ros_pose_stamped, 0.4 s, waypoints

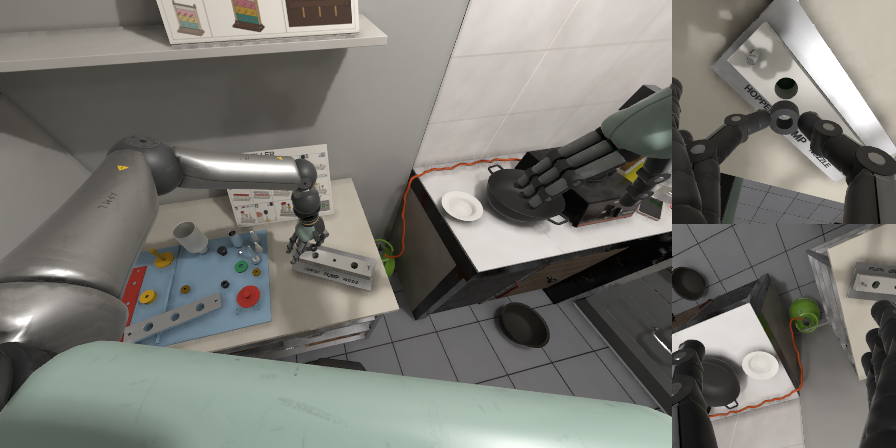R 409 -344 1360, 0 0 -100, 0 100 0, 126, tips 0 -75 145, 23 74 147, 0 74 147, -23 74 147. L 525 127 941, 0 0 -100, 57 -82 0, 20, tips 0 20 144, 23 -82 143, 0 -18 146, -23 -85 143. Base. Camera 129 6 1609, 60 6 -80, 10 -99 0
right_pose: {position: {x: 0.4092, y: -0.3441, z: 1.3602}, orientation: {x: 0.000, y: -1.000, z: -0.001, w: 0.001}}
right_gripper: {position: 0.1261}
right_thumb: {thumb_x: 0.0000, thumb_y: -0.0753, thumb_z: 0.1451}
right_index: {index_x: 0.0230, index_y: 0.0737, index_z: 0.1467}
right_middle: {middle_x: 0.0000, middle_y: 0.0737, middle_z: 0.1467}
right_ring: {ring_x: -0.0230, ring_y: 0.0737, ring_z: 0.1467}
left_pose: {position: {x: 0.5245, y: 0.1266, z: 0.9411}, orientation: {x: 0.954, y: 0.300, z: -0.001, w: 0.000}}
left_gripper: {position: 0.0204}
left_thumb: {thumb_x: 0.0000, thumb_y: 0.0204, thumb_z: 0.1445}
left_index: {index_x: 0.0230, index_y: -0.0825, index_z: 0.1435}
left_middle: {middle_x: 0.0000, middle_y: -0.0178, middle_z: 0.1460}
left_ring: {ring_x: -0.0230, ring_y: -0.0845, ring_z: 0.1428}
base: {forward: 0.0000, left: 0.0000, turn_left: 0.000}

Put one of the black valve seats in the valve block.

right_pose: {position: {x: 0.4093, y: -0.3436, z: 1.3603}, orientation: {x: 0.000, y: -1.000, z: 0.000, w: 0.001}}
right_index: {index_x: 0.0230, index_y: 0.0736, index_z: 0.1468}
right_middle: {middle_x: 0.0000, middle_y: 0.0736, middle_z: 0.1468}
right_ring: {ring_x: -0.0230, ring_y: 0.0736, ring_z: 0.1468}
left_pose: {position: {x: 0.5265, y: 0.1284, z: 0.9158}, orientation: {x: 0.954, y: 0.300, z: 0.000, w: 0.001}}
left_gripper: {position: 0.0058}
left_thumb: {thumb_x: 0.0000, thumb_y: 0.0146, thumb_z: 0.1426}
left_index: {index_x: 0.0230, index_y: -0.0821, index_z: 0.1436}
left_middle: {middle_x: 0.0000, middle_y: -0.0091, middle_z: 0.1431}
left_ring: {ring_x: -0.0230, ring_y: -0.0888, ring_z: 0.1398}
base: {forward: -0.0001, left: 0.0002, turn_left: 0.000}
